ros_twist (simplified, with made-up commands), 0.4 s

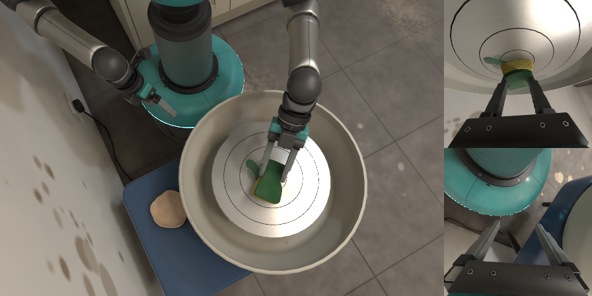R 187 -14 39, -8 34 -94, 26 92 31, 80. L 308 331 134, 64 0 -77, 0 100 0, 40. Camera 525 263 903, -30 -8 -95, -29 96 1

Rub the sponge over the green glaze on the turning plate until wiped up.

right_twist: {linear: {x: 0.000, y: 0.000, z: 0.000}, angular: {x: 0.00, y: 0.00, z: 0.00}}
right_gripper: {position: 0.080}
left_twist: {linear: {x: 0.028, y: 0.003, z: -0.042}, angular: {x: 0.00, y: 0.00, z: 0.00}}
left_gripper: {position: 0.038}
